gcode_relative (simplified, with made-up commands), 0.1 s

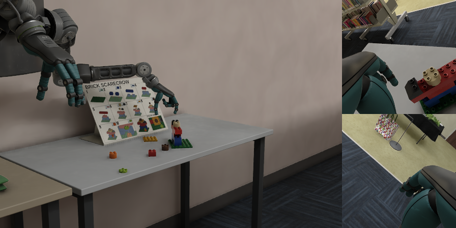R 563 -298 1137, 0 0 -100, 100 0 0, 96, tips 15 -12 123, 21 106 124, 4 106 125, -13 107 122. L 170 771 880, 1 -1 -100, -76 -65 0, 49, tips 15 -2 124, 15 -88 123, 6 -44 75, -10 -40 66. Base. Camera 1295 -1034 1308, -51 84 -20, 85 52 0

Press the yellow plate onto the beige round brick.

T2 G91 G1 X-17.4 Y-3.9 Z-6.1 A0.0 B0.0 C0.0 S38.8
T2 M100 (thumb) 0.0 -4.5 -6.4
T2 M100 (index) 0.1 -1.4 2.7
